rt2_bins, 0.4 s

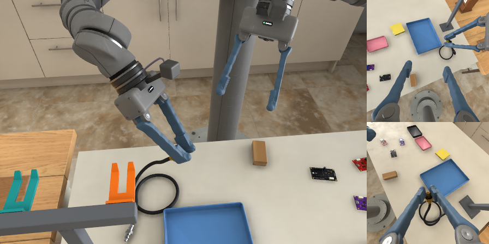R 685 -85 171, 25 60 -76, 97 -16 19, 11. L 569 24 233, 53 -16 -83, -26 -97 2, 90. Camera 1029 -25 622, -68 -12 -72, -17 99 0

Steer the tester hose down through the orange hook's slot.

0 146 109 170 182 119 102 255 165 82 134 112 73 126 70
